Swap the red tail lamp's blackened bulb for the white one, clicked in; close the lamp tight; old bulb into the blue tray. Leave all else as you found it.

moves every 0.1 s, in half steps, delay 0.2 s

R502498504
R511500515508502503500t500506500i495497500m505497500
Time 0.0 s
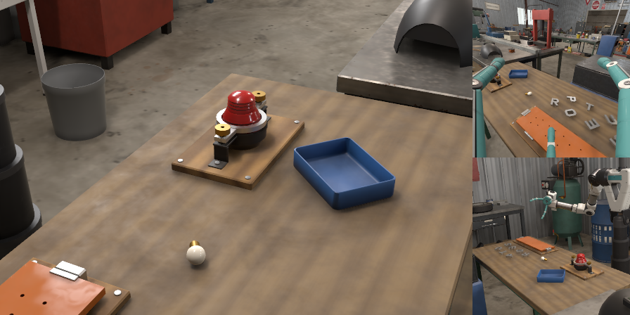C530 R399564377596518522512544411175t500404700i583548700m417548700e302583441

R529504535522504505500t500512500i490494500m510494500
R551512560539508513500t500512500i490494500m510494500
R571516585554512518500t500511500i491495500m509495500
R587520606566516525500t500511500i490495500m510495500
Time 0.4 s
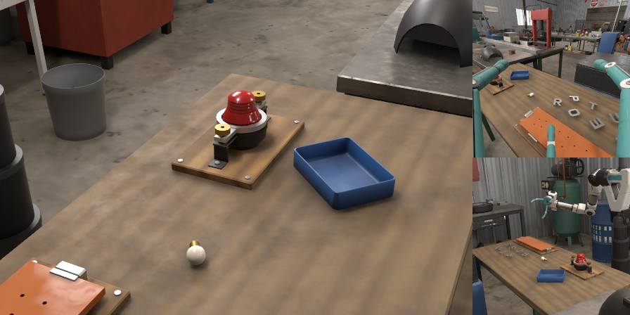C530 R403565381596519521509552415156t500416700i573542700m427542700e301584443

R597522619575518530500t500511500i491495500m509495500
R604524625579522535500t500511500i491494500m509495500
R605526626579524539500t500511500i491494500m509494500
R605526628579528544500t500511500i490494500m509494500
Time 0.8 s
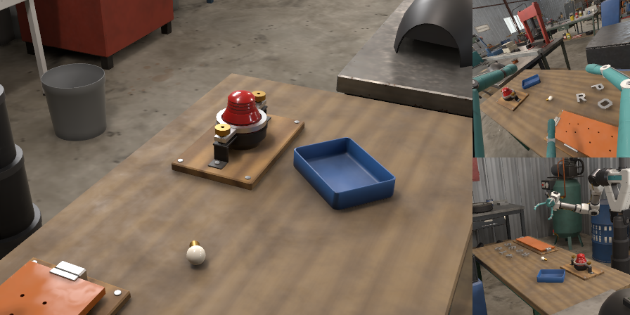C530 R417570398594526521491580441129t500430700i562536700m438536700e297583449

R605526628576530547500t500511500i490495500m510494500
R604526625572534549500t500511500i490495500m510495500
R599526618566536549500t500511500i490494500m510495500
R594526612559536548500t500512500i490494500m510494500e562452369
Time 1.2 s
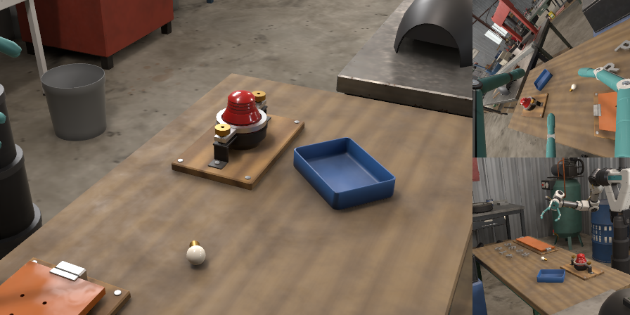C530 R436576420588543520459590487096t500447700i547528700m452528700e293574439

R588524603553536546500t500512500i490494500m510494500e598478375
R582520595548536544500t500512500i490494500m510494500e624490381
R576520587541538543500t500512500i489494500m511494500e640488387
R567518577536538541500t500512500i489494500m511494500
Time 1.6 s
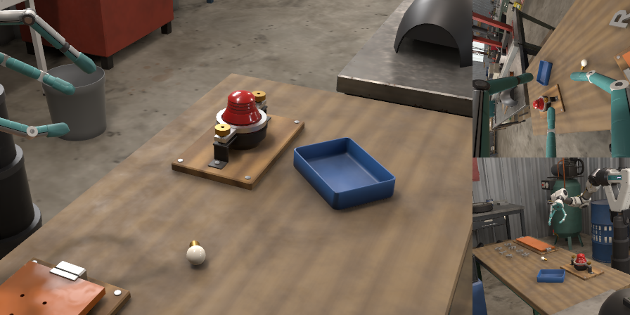C530 R448581435580557519440578518069t500461700i536521700m463521700e306568418

R561518569531536539500t500511500i489494500m511494500
R558516566528536538500t500506500i495497500m505497500e667546472
R562516571528536538500t500503500i495497500m505497500e687566502
R571518580528542542500t500508498i491495497m509494497e711574526
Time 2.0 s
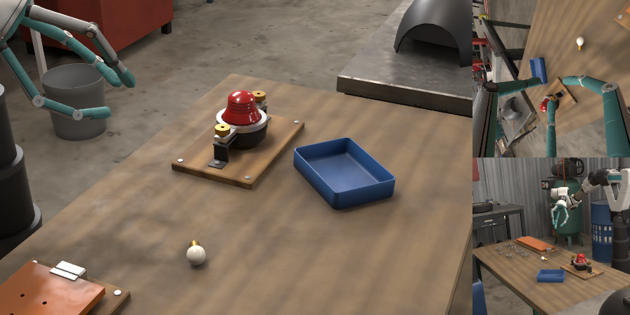C530 R457585446570570515432558544040t500475700i524514700m476514700e331570406

R578520588527546547500t500501500i498499500m502498500e729562547
R587524601526554554500t500498500e749536562
R597528614525564561500m497502501e760494563
R606534624519572568500e763450564
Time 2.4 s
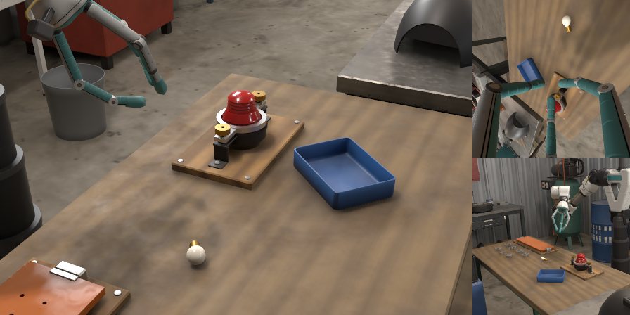C530 R468590459554583513434532568033t500477699i520512699m480511699e368581412

R612536628513578573500e753414571
R606538619505578570500e724398580
R596538608498574564500e690394586
R571544580493558549500e631414568
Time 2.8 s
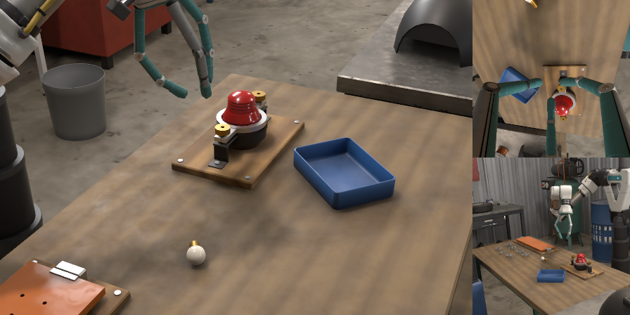C530 R484598478522597506461503592036t500476699i521512700m479512699e409572424

R544552550494538531500e575442541
R520546524e531472515
Re507490501
R499512503500504500500
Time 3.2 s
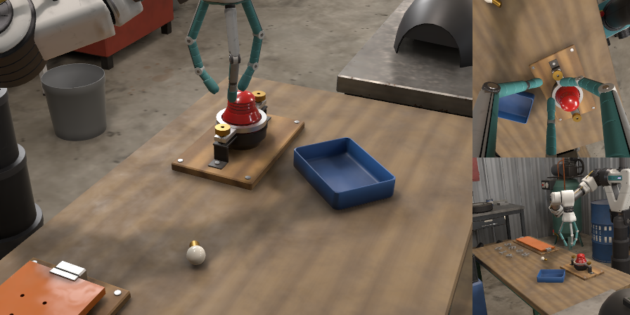C530 R492606488500600500485500599036t500476699i521512700m479512699e426560434

hold
R499500503
hold
R495502504502510499500t500501500i498499499m501499500e497498493
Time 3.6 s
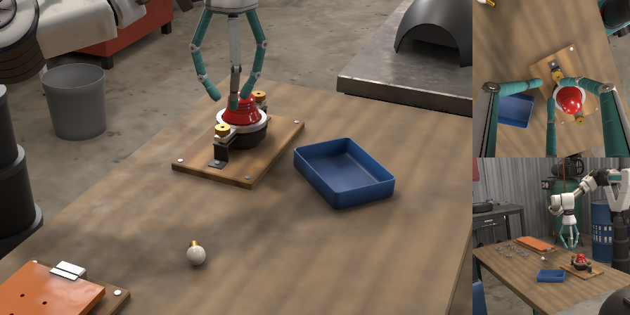C530 R492607488500600500487500599036t500476699i521512700m479512699e426560433

R485518511504542498500t500506499i492495498m507496498e489492476
R475536513505574498500t500501500i500499500m501500500e481488462
R475552513508596499500i502501501e473502464
R483556510510596498500e468520477
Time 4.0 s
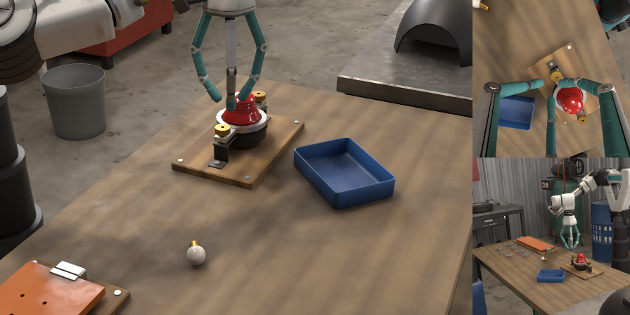C530 R491610489501600501505499600026t500479699i516509699m483510698e425559431

R490552507509572500500
R495540504506544499500
R497532503
R499526503
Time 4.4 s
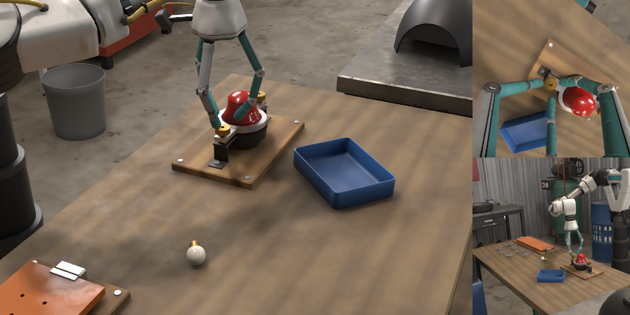C530 R489618490503600505546494588033t500477699i520511700m480512699e421562428

R497518503500502500500
R499508503
hold
hold
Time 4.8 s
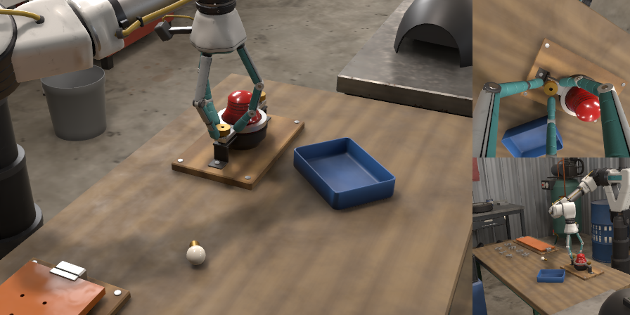C530 R489622490503600506549494587033t500477699i520511700m480512699e420564429

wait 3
R498496505
hold
hold
R499496503
hold
hold
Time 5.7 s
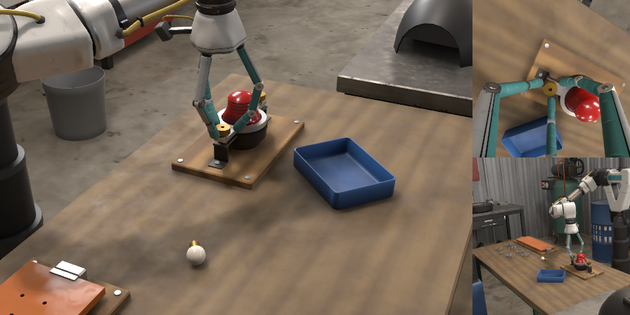C530 R489622490503600506549494587033t500477699i520511700m480512699e420564429

Rt500501500i499499500
Rt500505500i495497500m504498500
hold
Rt500505500i495497500m504498500
Rt500499500i496498500m504498500
Rm504498500
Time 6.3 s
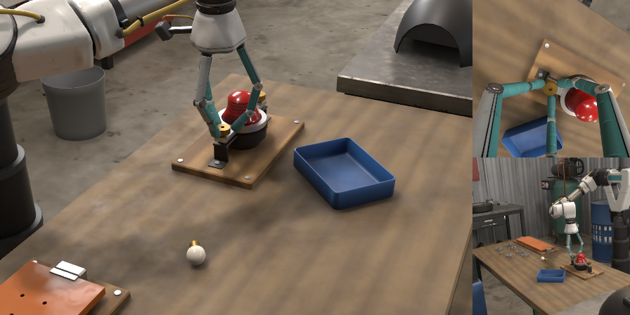C530 R489622490503600506549494587023t500481700i515508700m485509699e420564429

Rt500505499i495497498m504498499
Rt500511497i488493495m510494496
Rt500511497i487493495m511493496
R499498503499482498500t500512496i485492494m513492494
R499498503499458498500m514492494
R499498503498422496500
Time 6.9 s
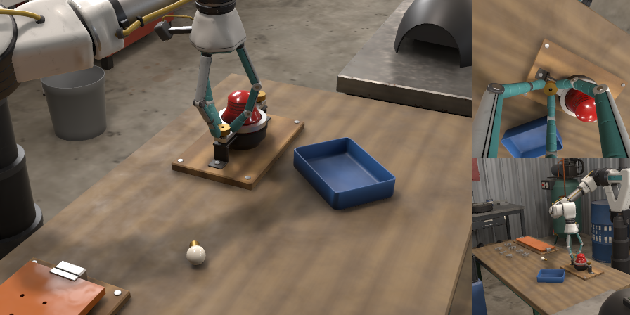C530 R488622490503600506549494587020t500482699i513507699m486508699e420564429

R499498503498388495500
R499498503496364491500m514493495
R499498503496352491500i485492494
R502498504496346491500t500513496i483491493m517491493
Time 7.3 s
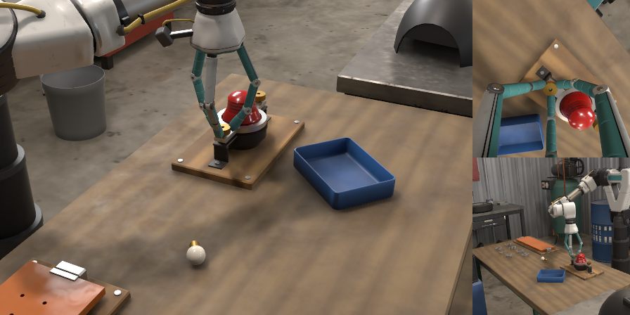C530 R488622490502600506507494600020t500482699i513507699m486508699e421560426

R502498504496344491500t500515495i480490492m519490492
R502498504496344491500t500516495i479489492m520489492
R500498504496344491500i479489491
R500498504496344491500i479489492
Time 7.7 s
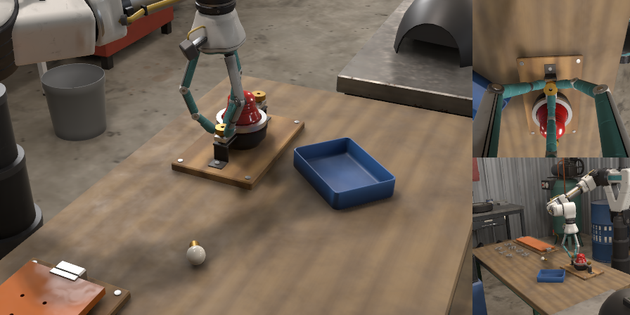C530 R488622490502600506430498572019t500483699i513507699m486509699e423554424

R500498504496344491500
R500498504496344491500
R500496504496344491500
R498498505498342490500
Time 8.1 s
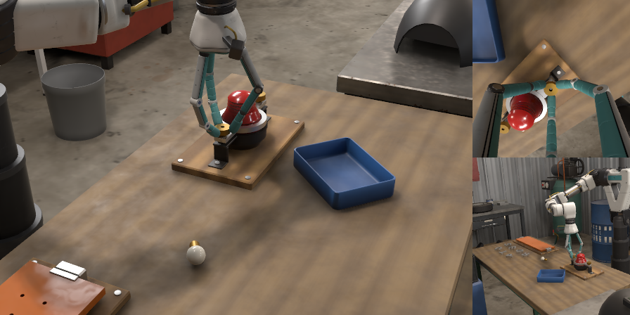C530 R488622490502600505400503494019t500483699i513508699m486509699e425549423

R498498505498342490500
R498498505498342490500
R498498505496344491500
R498498505496344491500
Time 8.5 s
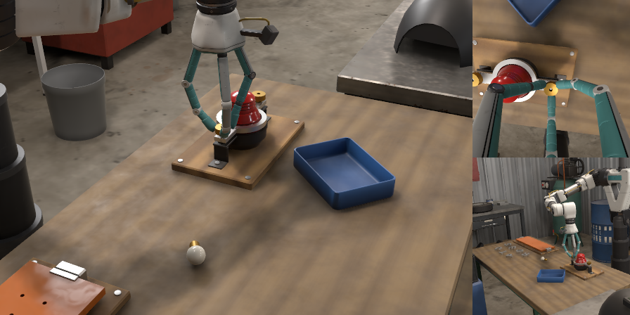C530 R489622490503600505440506420019t500483699i513508699m486509699e426544421

R498498505496344491500
R497498503497344493500
R497498503497344493500i478489491m520490492
R497498503497344493500
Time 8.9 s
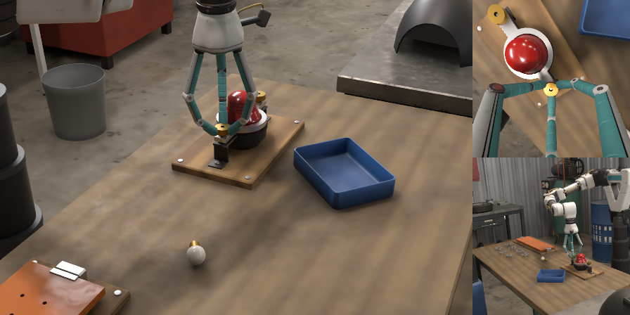C530 R489622490503600505532504405019t500484699i513508699m486509699e427540421

R497498503496344491500t500511496i482492493m515492494
R498498501497378493500t500510497i483492494
R498498501498424496500t500509497i484492494m515492495
Ri485492494
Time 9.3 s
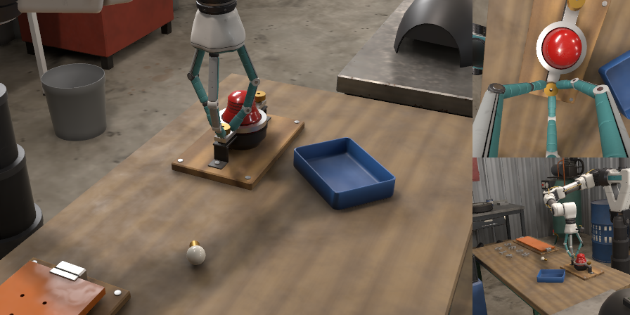C530 R489622490503600505588500452019t500484699i513509699m486509699e428537421

hold
hold
Rm516493495
hold
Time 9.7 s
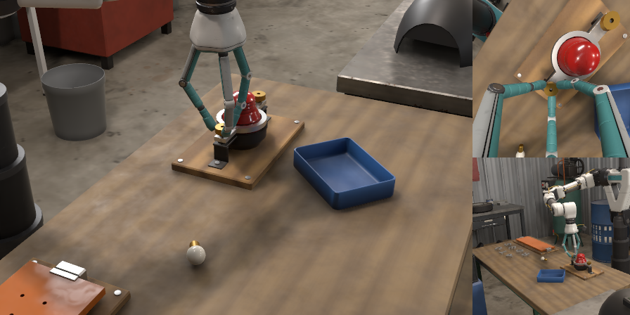C530 R488622490503600505596499473020t500484699i513509699m486509699e428537421

Rt500506498i489495496m510495497
Rt500501499i497499499m502499499
R499494503500508500500t500499500i500501500m499500500
R499490503501534502500t500499500i501501500m498500500
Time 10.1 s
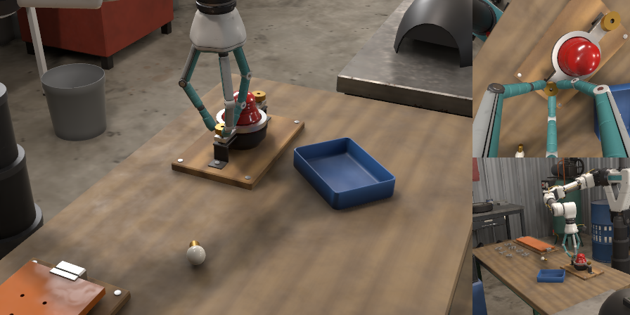C530 R488622490503600505596499473021t500483699i514509699m486510699e428537420

R499486503502568504500t500498500i501501500m498501500
R499488503502606505500t500498500i501501500m498501500
R497492503503634507500m499501500
R499496503503650507500i503501499m499500500
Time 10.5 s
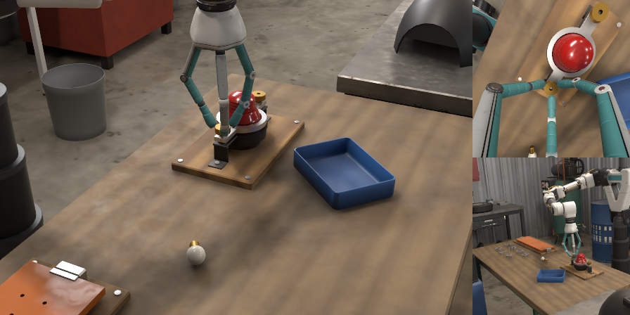C530 R488620490502600505584501446026t500481699i515510700m483511699e428537420

R499496503504656509500t500499501i503501500m499500501e492528501
R499498503504660509500
R499498503504660509500t500499500i501500500m499500500
R499498503503660507500t500499500m499500500
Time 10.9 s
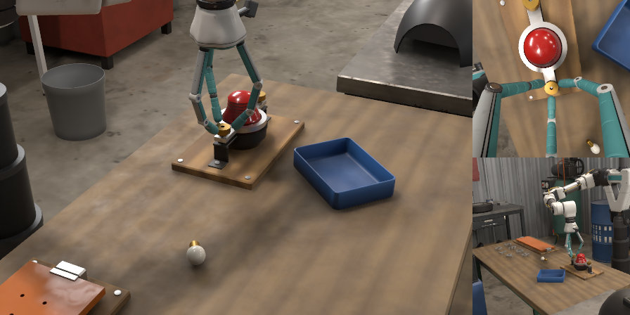C530 R488620490502600506516505401029t500479700i518511700m482511699e427541421

R499498503503660507500
R499498503504660509500
R499498503504662509500
R499498503504662509500
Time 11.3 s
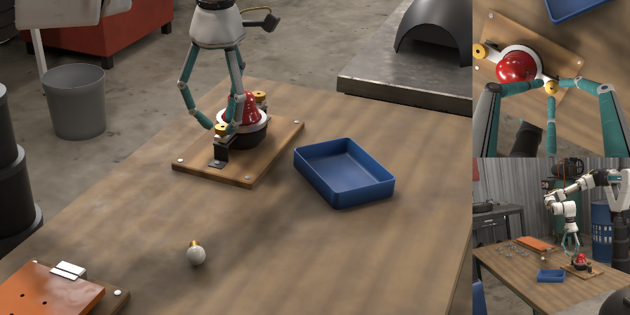C530 R488620490503600506426506433030t500478699i519511699m481511699e426545421

R499498503504660509500
R497498503502660510500
R499498503504660509500
R499498503504660509500
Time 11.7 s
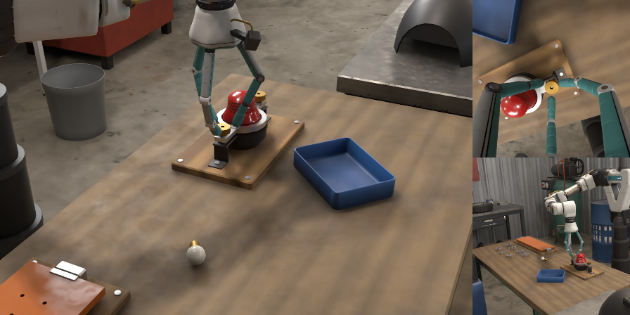C530 R488620490503600506400502504030t500478700i519511699m481511699e425549422

R499498503504660509500
R499498503504660509500
R499498503502660510500e488540516
R499500503502660510500
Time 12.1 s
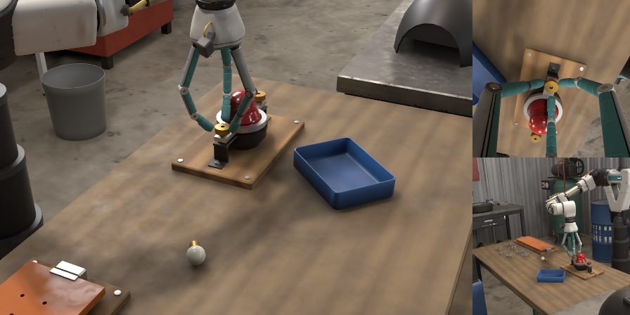C530 R488620490503600506440497580030t500478700i519511699m481511699e423554424

R499500503504656509500
R499508503503638507500
R499512503502610505500
R499510503502570504500
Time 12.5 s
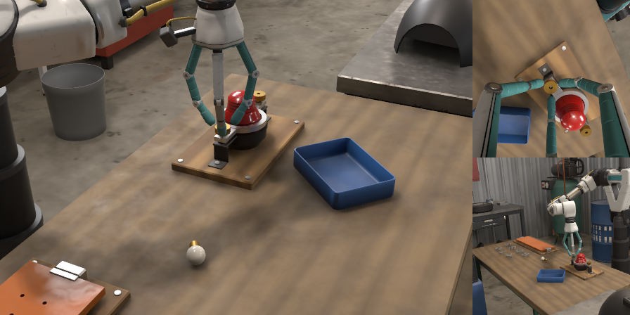C530 R489621490503600506528494596030t500478700i519511699m481511699e421560427

hold
hold
hold
hold
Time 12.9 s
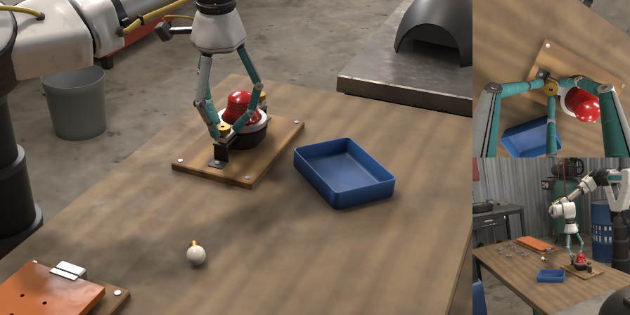C530 R489622490503600506549493587030t500478700i519511699m481511699e420563428

Rt500501500i500499500m501499500
Rt500505500i496497500m504497500
hold
Rt500505500i496498500m504498500
Rt500501500i499500500m501500500
Rt500507497i492495497m508495497
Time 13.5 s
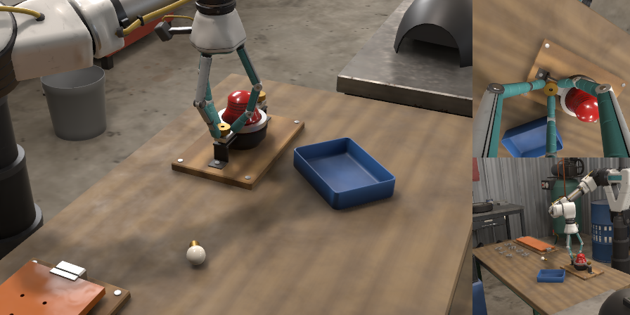C530 R488622490503600506549493587021t500483699i515509699m486508699e420563428

Rt500513495i484491494m516490494
Rt500517494i480488492m521488492
Ri481488492m520488492
R499496503499474498500m519488492
R499496503497436497500
R499496503496398495500
R499496503497372493500
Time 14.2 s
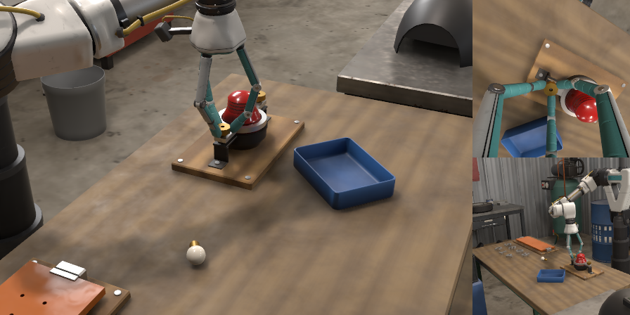C530 R488622490503600506543493590019t500484699i513509699m486508699e421562427

R499496503496358491500
R499496503496352491500
R499496503496350491500i483487493
R499496503496348491500
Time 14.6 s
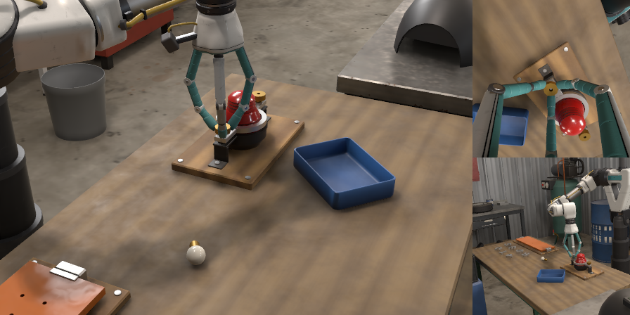C530 R488622490503600505466496594019t500484699i513509699m486508699e422557425

R499496503496348491500
R499496503496348491500
R499496503496348491500
R499496503496348491500
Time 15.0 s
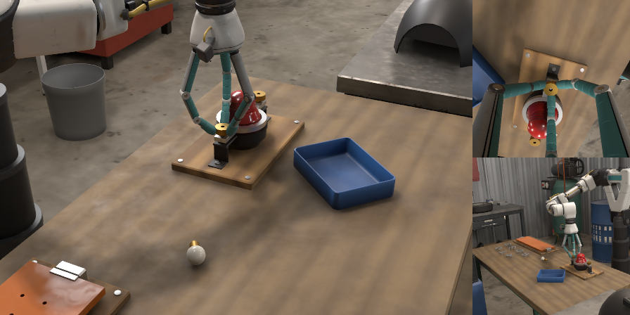C530 R488622490503600506408500538019t500484699i513508699m487508699e424551423

R499496503496348491500
R500498504496348491500
R500498504496348491500i483486493
R500496504496348491500
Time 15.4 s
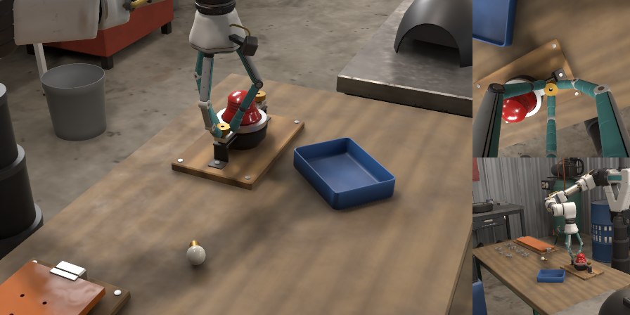C530 R488622490503600505406504467019t500484699i513508699m487508699e425547422

R500496504496346491500
R500496504497346493500
R500498504497348493500
R500498504497348493500i483486492m518487492
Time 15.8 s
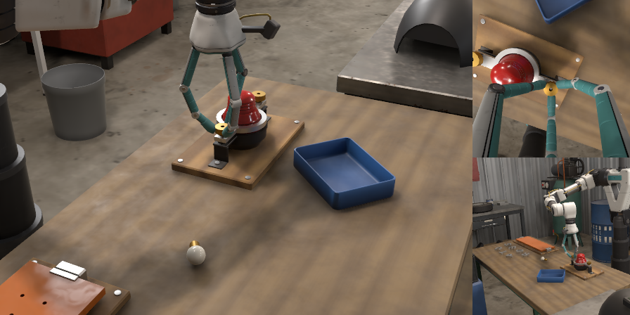C530 R488622490503600505472506404019t500484699i514508699m487508699e427543421

R498498505499348492500
R497498503499348492500
R497496503499348492500
R498498505496348491500
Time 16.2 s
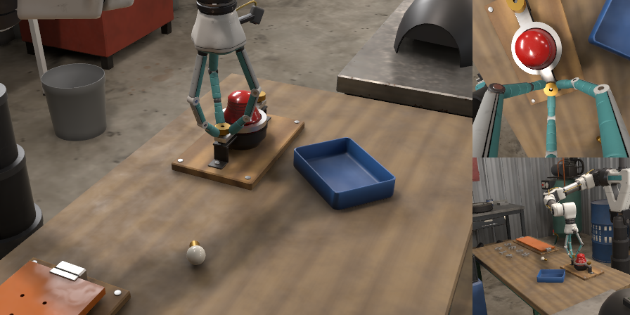C530 R489622490502600505553503415019t500484699i514508699m487508699e428539421

R498498505497380493500
R497498503498426496500
R497498503
R497498503500488500500
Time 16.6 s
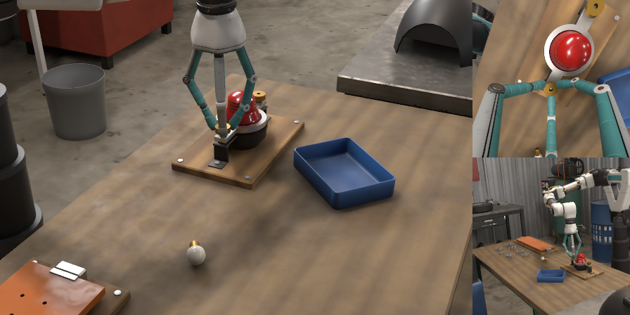C530 R489622490503600505593499464019t500484699i514508699m487508699e428537421

hold
hold
Rm517486492
Rt500510497i489491495m511491495
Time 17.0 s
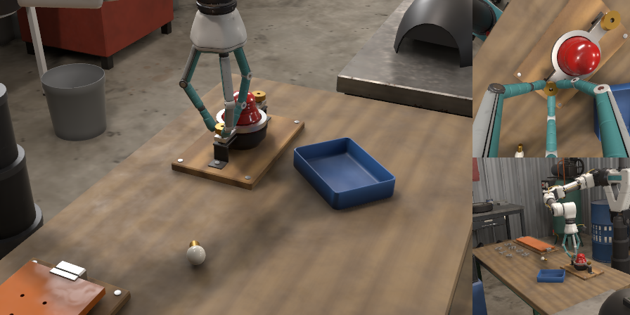C530 R489622490503600505596499473019t500484699i514508699m487508699e428537421

R497496503t500502499i497498499m503498499
R497494503500510500500t500499500i501500500m500501500
R497488503501536502500t500499500i501500500m499501500
R497486503502570504500t500498500i502500500m499500500
R499488503502606505500t500497500i502501500m498500500
R498492501503634507500t500498500
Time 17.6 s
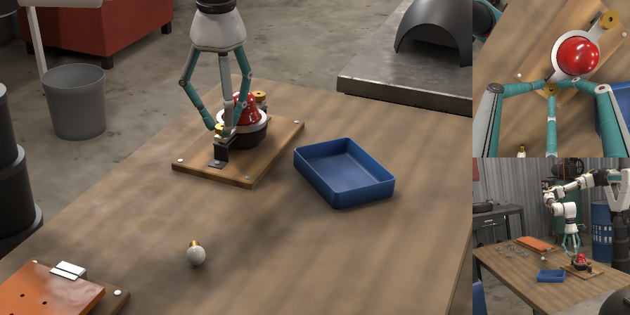C530 R489621490503600505591500459024t500482699i516509699m484510699e428537420

R498496501504650509500
R499498503504656509500i501501500m499500500
R499498503504660509500t500499500i501501500m499501500
R499498503504660509500i501501500m498501500
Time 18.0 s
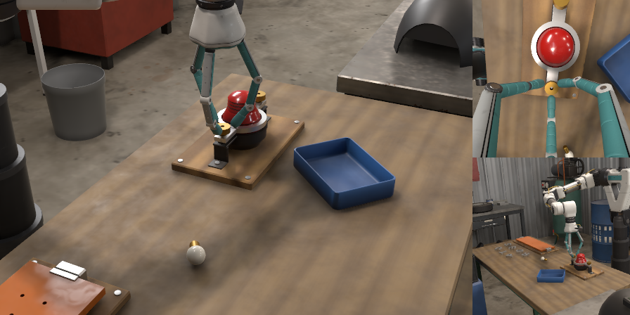C530 R488620490502600506547504412027t500480699i517510699m483510699e427539420

R499498503503660507500
R499498503503660507500
R499500503504660509500e491530504
R499498503504660509500
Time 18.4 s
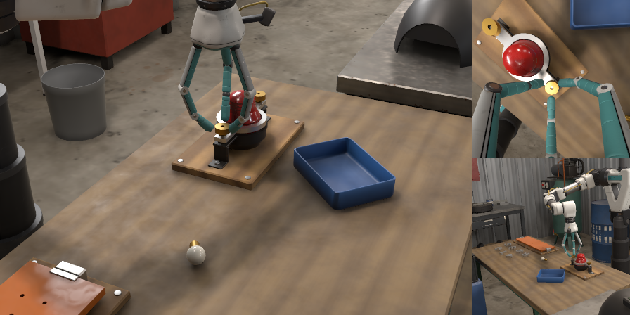C530 R488620490503600506452506413030t500479699i518511699m481511699e426542421

R499498503504660509500
R499498503504660509500
R499498503504662509500
R499498503502662510500
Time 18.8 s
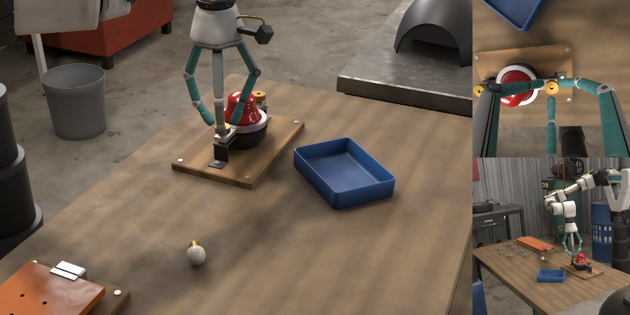C530 R489620490503600506402504482030t500479699i518511699m481511699e425547422

R499498503502660510500
R499498503502660510500
R499498503504660509500
R499498503504660509500e486540513
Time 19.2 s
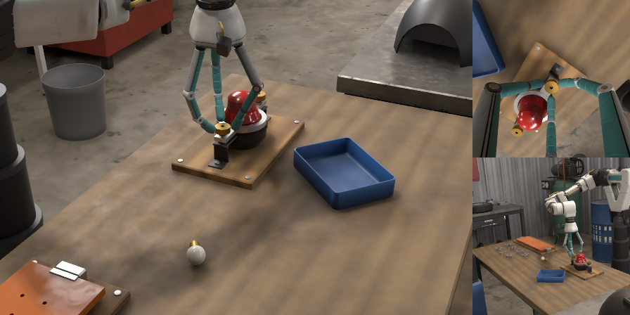C530 R488620490503600506417499556030t500479699i518511699m481511699e424551423

R499498503504660509500
R499502503504654509500
R499506503503638507500
R499510503501610506500
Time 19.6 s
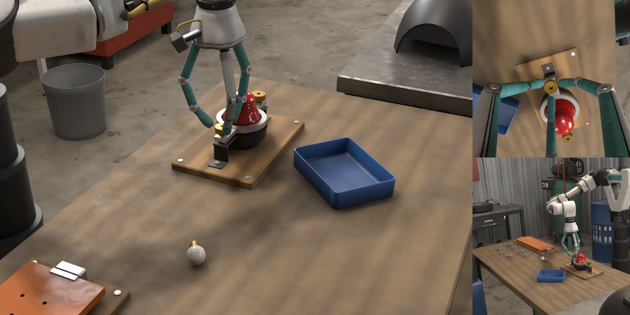C530 R489620490502600506501494600030t500479699i518511699m481511699e422558425

R498510501500570504500
hold
R499502503500514500500
hold
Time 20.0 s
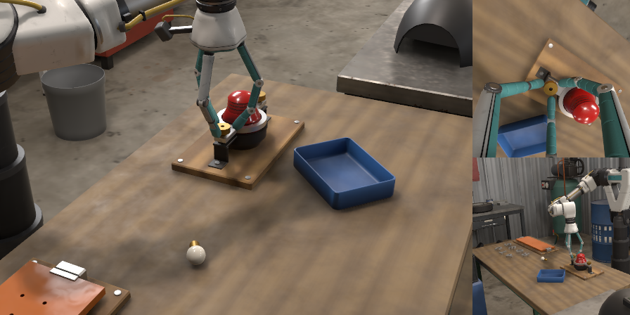C530 R489622490502600505546494588030t500479699i518511699m481511699e421561427

hold
hold
Ri500499500
Rt500504500i496498500m504498500
hold
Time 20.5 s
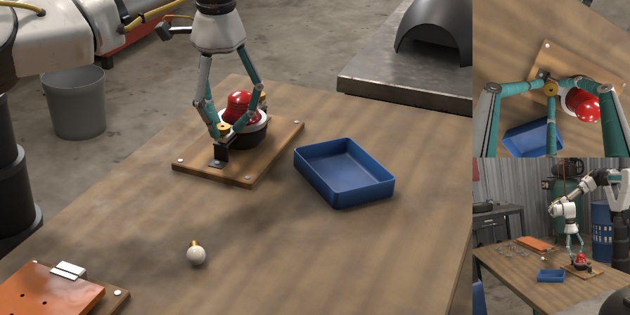C530 R489622490503600506549494587030t500479699i518511699m481511699e421562427

Rt500504500i496498500m504498500
Rt500499500i496498500m504498500
Rt500501500i499499500m501499500
Rt500507498i491495497m509495497
Rt500514496i483490493m517490493
Rt500516494i480488491m521488491
R497498503499474498500
